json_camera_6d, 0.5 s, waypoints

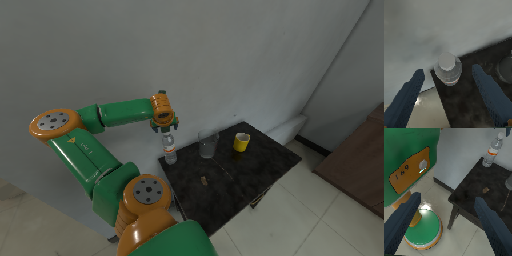R 226 160 105, -70 26 66, 45 -56 70, 80. L -113 4 562, -13 27 95, 97 -15 18, 71. Camera 1383, 0 -78 -63
{"right": {"position": [0.226, 0.160, 0.105], "rotation": [-0.550, -0.789, -0.275, 0.450, -0.557, 0.698], "gripper": 0.080}, "left": {"position": [-0.113, 0.004, 0.562], "rotation": [-0.194, -0.950, 0.243, 0.972, -0.154, 0.176], "gripper": 0.071}}

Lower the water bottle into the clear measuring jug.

{"right": {"position": [0.226, 0.160, 0.106], "rotation": [-0.550, -0.788, -0.276, 0.450, -0.558, 0.697], "gripper": 0.080}, "left": {"position": [-0.119, 0.016, 0.604], "rotation": [-0.199, -0.949, 0.243, 0.972, -0.160, 0.172], "gripper": 0.051}}
